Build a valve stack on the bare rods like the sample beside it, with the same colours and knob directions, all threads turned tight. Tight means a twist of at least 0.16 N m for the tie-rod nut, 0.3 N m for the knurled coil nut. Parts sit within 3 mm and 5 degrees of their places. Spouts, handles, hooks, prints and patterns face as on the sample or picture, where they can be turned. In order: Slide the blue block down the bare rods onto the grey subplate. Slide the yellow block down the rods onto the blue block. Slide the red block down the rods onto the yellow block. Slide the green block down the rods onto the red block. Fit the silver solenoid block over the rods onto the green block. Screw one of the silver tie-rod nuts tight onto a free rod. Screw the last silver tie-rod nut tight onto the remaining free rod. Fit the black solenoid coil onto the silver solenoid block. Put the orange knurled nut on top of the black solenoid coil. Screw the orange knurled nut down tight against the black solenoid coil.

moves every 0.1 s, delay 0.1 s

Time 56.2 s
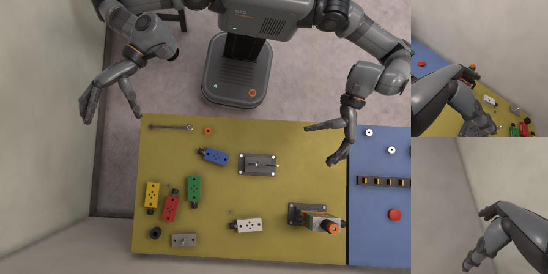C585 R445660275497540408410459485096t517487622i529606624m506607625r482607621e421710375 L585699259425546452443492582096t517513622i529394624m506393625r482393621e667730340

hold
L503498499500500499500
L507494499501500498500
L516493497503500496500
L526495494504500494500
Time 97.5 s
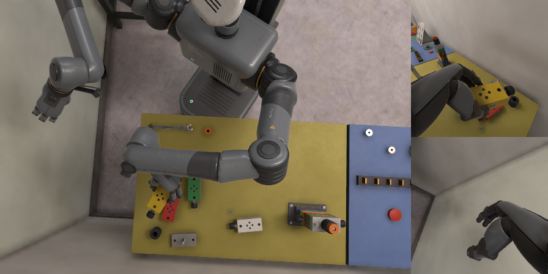C585 R383712293462589525445500416060t517509624i527585625m506585625r484585621e402679391 L469722222470582451414499551042t515482624i526424625m506423624r486458557e544660248

L539469509499512500500
L542473509499511500500t507461486r500499499
L544477510500511499500
L544481511500511500500
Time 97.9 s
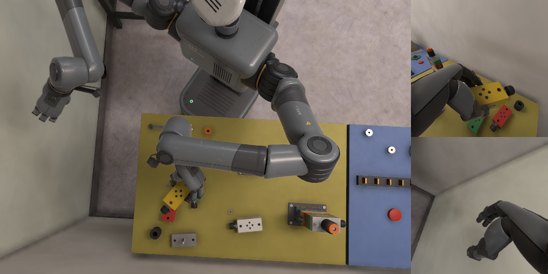C585 R384712293462589525445500416060t517509624i527585625m506585625r484585621e402679391 L487710226462582457425500566042t516482624i526424625m506423624r486457556e571658251

L540489510500509500500
L534496508500508500500
L522502506500505500500
L511505504500503500500
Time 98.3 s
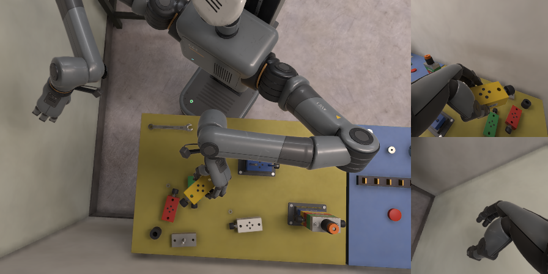C585 R384712293462589525445500416060t517509624i527585625m506585625r484585621e402679391 L501708229457582462433499575042t517482623i526423625m506423624r486457556e589663255

L503503502
L501500501
hold
hold
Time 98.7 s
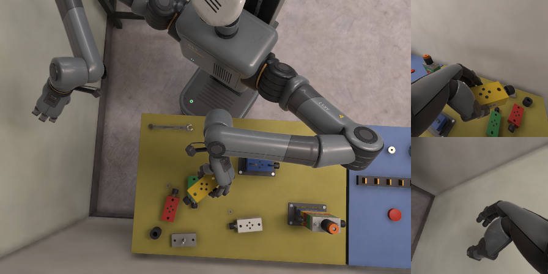C585 R383712293462589525445500416060t517509624i527585625m506585625r484585621e402679391 L502710230456582463435499576042t517482623i526423625m506423624r486457556e593666256

hold
hold
B499500504
B494500516
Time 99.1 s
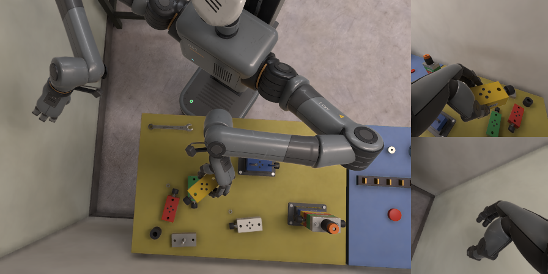C585 R384712293462589525445500416060t517509624i527585625m506585625r484585621e402679391 L503710230456582463435499576042t517482623i526423625m506423624r486457556e593666256

B488500533
R503498501 L504497502 B483499550
B480499561
R503498500 B477498567
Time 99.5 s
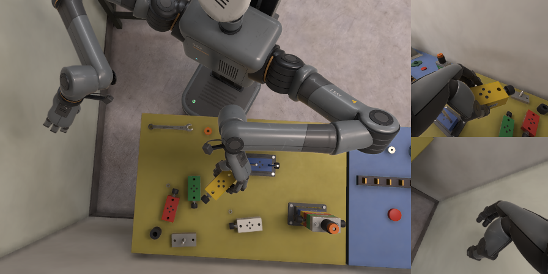C585 R394712282459589521455500411060t517509624i527585625m506585625r484585621e402679384 L519710233461582458427499568042t517482623i526423625m506423624r486457556e604666267

L501498501 B476498568
B477498565
B479499557
L499498501 B483499546
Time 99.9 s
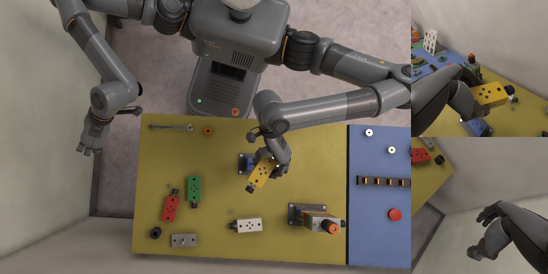C585 R417712266455589512474500403060t517509624i527585625m506585625r484585621e403679367 L550710244470582451414499552042t517482623i526423625m506423624r486457556e626666294

L498498500 B488499533
R498501500 B494500517
R497501500 L497499499
hold
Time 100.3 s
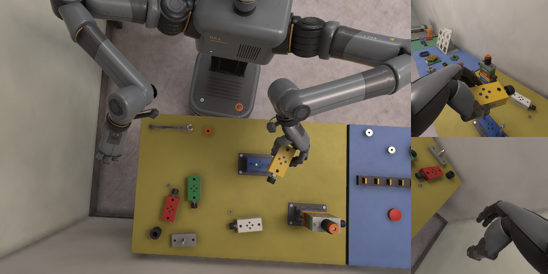C585 R428712262454589508483500402060t517509624i527585625m506585625r484585621e405679359 L561710251474582449410499544042t517482623i526423625m506423624r486457556e634666311

hold
hold
R501499502
hold
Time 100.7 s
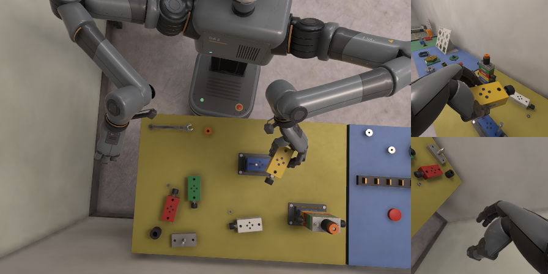C585 R426712262455589509482500402060t517509624i527585625m506585625r484585621e405679360 L560710250474582449410499544042t517482623i526423625m506423624r486457556e634666310

hold
hold
L500497500500502500500
L500497500500505500500
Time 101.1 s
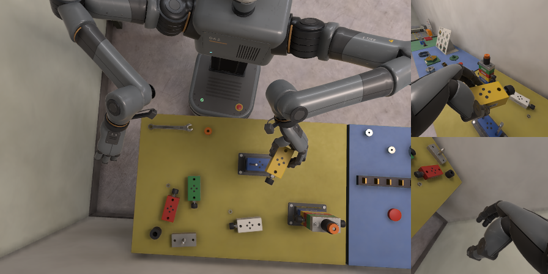C585 R426712262455589509482500402060t517509624i527585625m506585625r484585621e405679360 L560710250474582449411499545042t517482623i526423625m506423624r486457556e634666310

L499498498499509500500
L498500496499513500500
L498501495499515500500
L498502495500517501500
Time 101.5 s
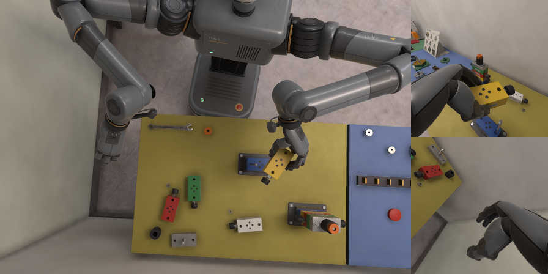C585 R427712262455589509482500402060t517509624i527585625m506585625r484585621e405679360 L559711249467582454419500558042t517482623i526423625m506423624r486457556e637668313

L498503495500518501500
L498504495499519500500t507461487
L498505495499519500500
R499500501 L498506495500519501500
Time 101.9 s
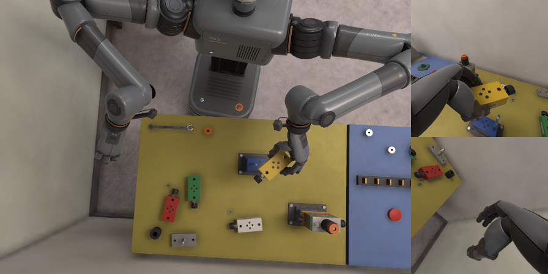C585 R427712262455589509482500402060t517509624i527585625m506585625r484585621e405679360 L558713246456582464438500578042t518483624i526423625m506424624r486457556e643675320

L499506496500519501500
L499505496499519501500
L499505496499519501500
L499507497500519501500
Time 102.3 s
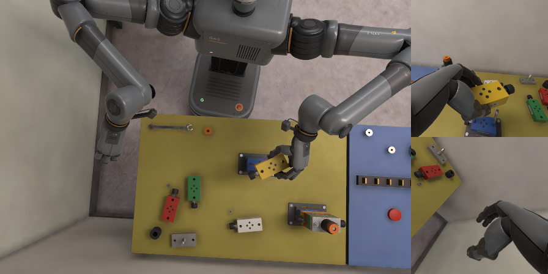C585 R426712262455589509482500402060t517509624i527585625m506585625r484585621e405679360 L557717245447582479463500593042t519483624i526423625m506424624r486457556e647681327

L500507497500519501500
L500506497500518501500
R500499501 L500505498499516501500t504461487
L500505499499513501500
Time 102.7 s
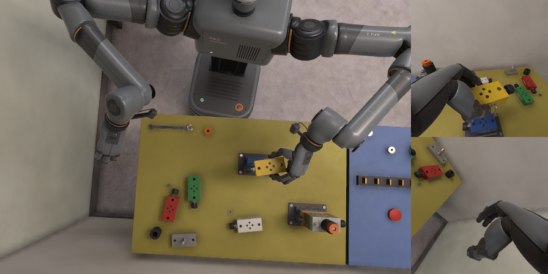C585 R426712262455589509482500402060t517509624i527585625m506585625r484585621e405679360 L557720244443582494490500599042t519483624i526423625m506424624r486457556e648683329

L500503499500510500500
L500501500500507500500
hold
L501499501500501501500
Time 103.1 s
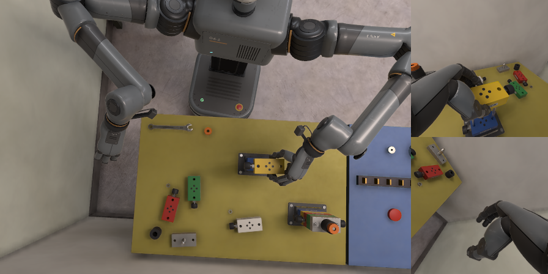C585 R426712262455589509482500402060t517509624i527585625m506585625r484585621e405679360 L557722243443582502504500600042t518483624i526423625m506424624r486457556e648684329

hold
hold
Lt503461487
hold
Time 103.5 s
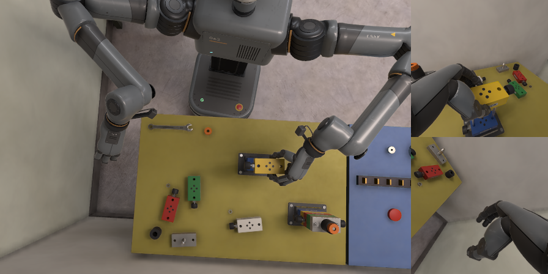C585 R426712262455589509482500402060t517509624i527585625m506585625r484585621e405679360 L557723243443582502504500600042t518483624i526423625m506424624r486457556e649684329

hold
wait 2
L500497501
hold
hold
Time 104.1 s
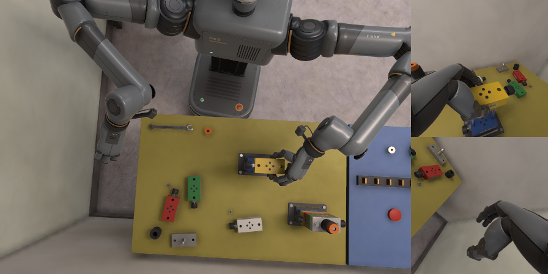C585 R426712262455589509482500402060t517509624i527585625m506585625r484585621e405679360 L557723243443582502504500600042t516483623i526424625m506424625r486457556e649684329

L500498501
hold
L500499501500501501500
L501502501500501502500
L501504501500500503500
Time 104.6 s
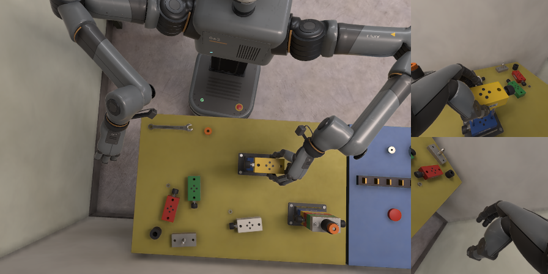C585 R426712262455589509482500402060t517509624i527585625m506585625r484585621e405679360 L556723244442581503505500600042t516483623i526424625m506424625r486457556e649684329

L501504502500500503500
L501503501500500502500
L501502501
L501502501
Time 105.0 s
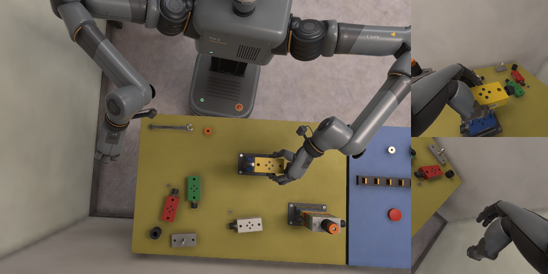C585 R426712262455589509482500402060t517509624i527585625m506585625r484585621e405679360 L557725244440580503505500600042t516483623i526424625m506424625r486457556e649685331

L500503501
L500502501
L500502501
hold
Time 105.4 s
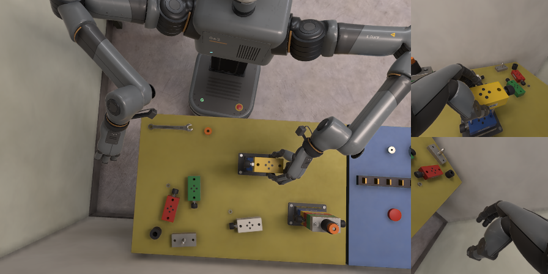C585 R426712262455589509482500402060t517509624i527585625m506585625r484585621e405679360 L557727244440580503505500600042t516483623i526424625m506424625r486457556e649685331

L500499500
hold
Lt506461487
hold
L500501501
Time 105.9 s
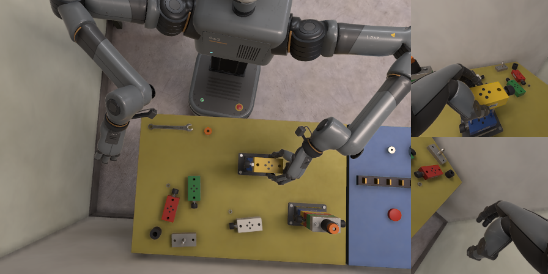C585 R426712262455589509482500402060t517509624i527585625m506585625r484585621e405679360 L557728244440580503505500600042t516483623i526424625m506424625r486457556e649685330

L500506501
L500513501
L500519501
L500525501
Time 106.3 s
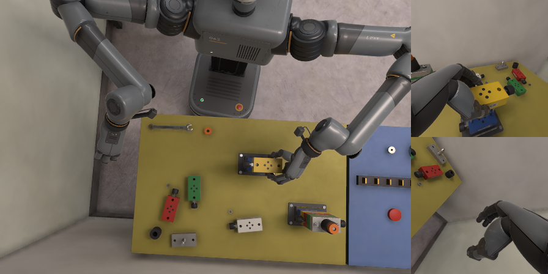C585 R426712262455589509482500402060t517509624i527585625m506585625r484585621e405679360 L557731244440580503505500600042t517483624i526424625m506424625r486457556e649685330

L500528501
L500531501
L500533501
L500530501
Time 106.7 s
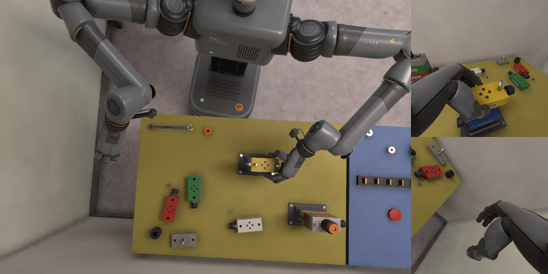C585 R426712262455589509482500402060t517509624i527585625m506585625r484585621e405679360 L557744244440580503505500600042t517483624i526424625m506424625r486457556e648685327

L500525501
L500519501
L499514501t505465490i499519496m500518494
L499508501t502483497i499509499m500508498
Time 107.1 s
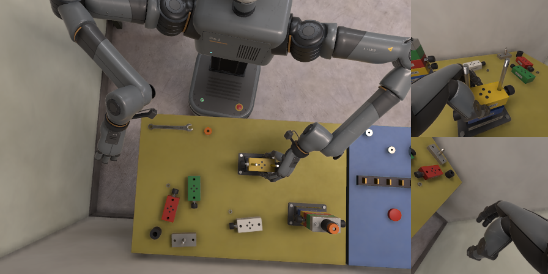C585 R426712262455589509482500402060t517509624i527585625m506585625r484585621e405679360 L557756244440580503505500600042t517483624i526424625m506424625r486457556e647685322

L499503501t500501500i500499500m500500501
Lm500499500
Lt500501500i500498500m500499500
L500501501t500501500i500498500m500498500
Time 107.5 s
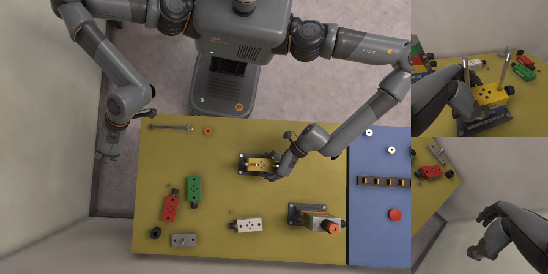C585 R427712262455589508482500402060t517509624i527585625m506585625r484585621e405679360 L557758244439579503505500600046t517485624i526422625m506422625r486457556e647685320

Lt501503500i500496500m500496500
Lt501510500i501491500m500490500r500502504
Lt500507500i501494500m500492500r500501505
Lt500504500i500498500m500497500r500504507
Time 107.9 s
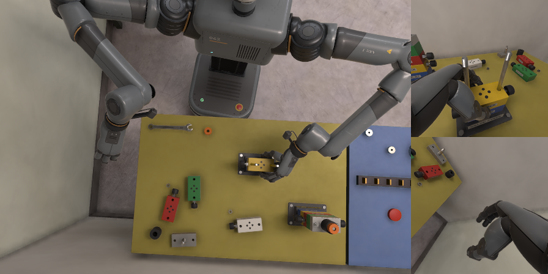C585 R426712262455589508482500402060t517509624i527585625m506585625r484585621e405679360 L557759244439579503505500600055t517489624i527417625m506417625r486457557e647685320

Lt500499500m500502500r500502508
Lr500501508
L500494500r500500506
L500487500r500499504
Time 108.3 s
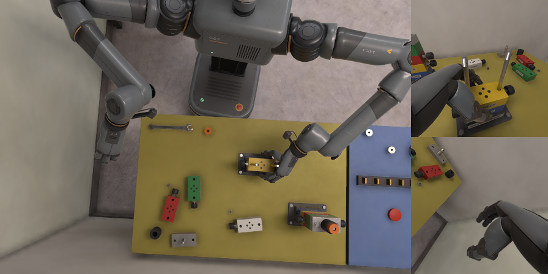C585 R426712262455589508482500402060t517509624i527585625m506585625r484585621e405679360 L557759244439580503505500600061t517492624i527415625m506415625r487461567e647685320

L500476500r500499499
L499464500r500499497
L500455500r500500497
L500450500
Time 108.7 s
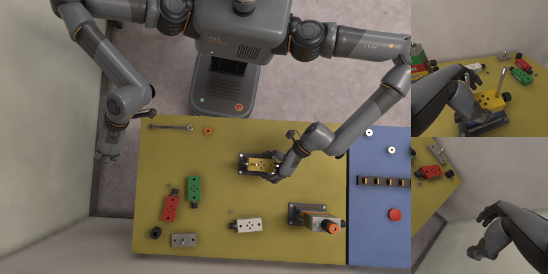C585 R426712262455589509482500402060t517509624i527585625m506585625r484585621e405679360 L557748244439580503505500600060t517492624i527415625m506415625r487459568e648684325

L500447500500500499500
L500446500500500498500
L500447500500501498500
L502448500500501497500
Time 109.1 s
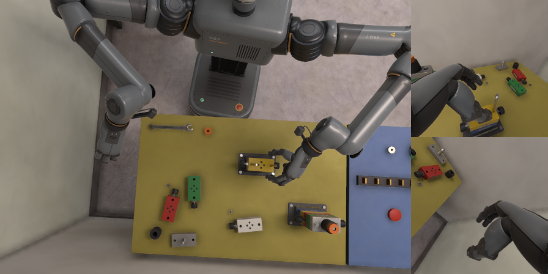C585 R426712262455589509482500402060t517509624i527585625m506585625r484585621e405679360 L557726244441581503504500600060t517492624i527415625m506415625r487460567e649684330

L505449500500500496500
L506449501500500495500
L509449501500500495500
L511450501500500496500
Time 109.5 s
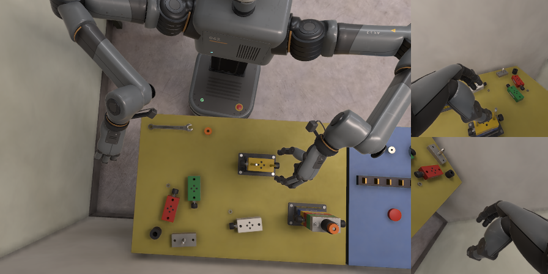C585 R426712262455589508482500402060t517509624i527585625m506585625r484585621e405679360 L559703244446584503505500600060t517492624i527415625m506415625r487460567e648682329

L515451501499500496500
L518452501499501495500
L522454501500500495500
L525456502500500495500
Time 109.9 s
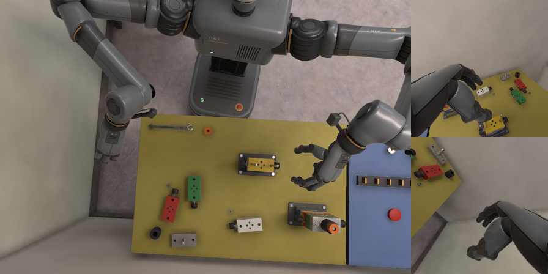C585 R426712262455589508482500402060t517509624i527585625m506585625r484585621e405679360 L567679245452588502505500600060t517492624i527415625m506415625r487460567e646678325

L531460503500500495500
L535465503500500495500
L535474503499500496500
L533485502499500496500
